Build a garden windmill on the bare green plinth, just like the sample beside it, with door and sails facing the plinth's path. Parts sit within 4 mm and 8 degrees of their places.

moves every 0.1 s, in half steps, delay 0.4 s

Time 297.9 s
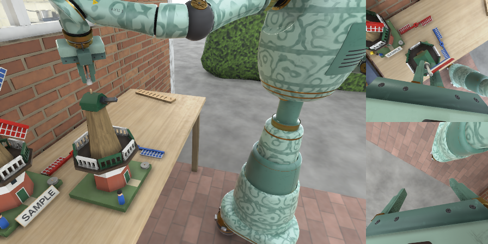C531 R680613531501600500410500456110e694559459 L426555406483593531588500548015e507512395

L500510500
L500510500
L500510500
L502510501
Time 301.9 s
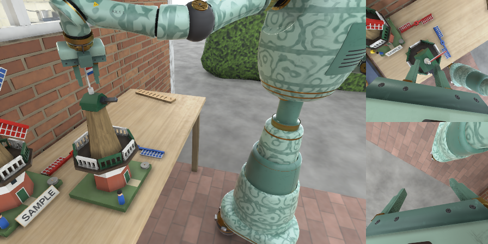C531 R680613531501600500410501456110e694559459 L427555404483594530588500548036e508512394

L552482496491536508500
L560504503489538509500
L558522509491538508500
L556532515492538506500
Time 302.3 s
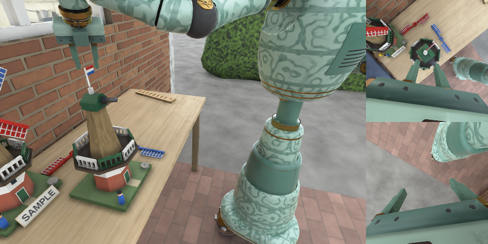C531 R680613531501600500410500456110e694559459 L432541399484594529594505534036e509510392

L553540518492536506500
L549542517492536506500e540548494
L549544517492538506500e539544496
L547546518492538506500e540536494
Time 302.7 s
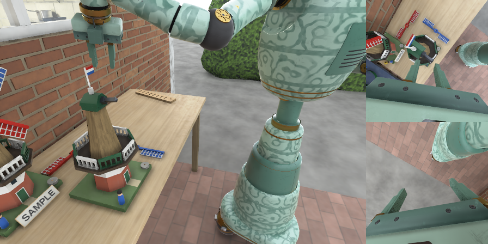C531 R680613531501600500410501456110e694559459 L444542400485596526599514506036e518516386

L544548519494538506500e538538500
L544548521494538506500e536544506
L544546521492538506500e535544510
L544546519492538506500e536542512
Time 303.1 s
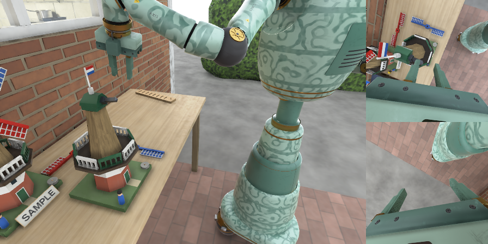C531 R680613531501600500410501456110e694559459 L455551403487597522596518478036e527526384

L544546519492538504500e535542516
L544544521492538504500
L544542521492538504500
L545542524494536504500
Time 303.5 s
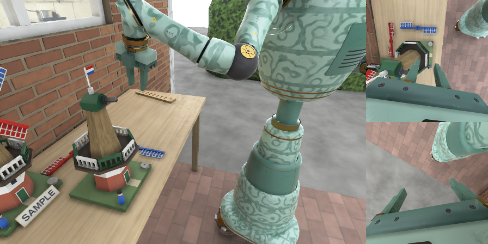C531 R680613531501600500410501456110e694559459 L464562407488597520585520451036e536535385

L545542524494536504500
L545542524492538504500
L544540525492538504500
L544538527492536504500
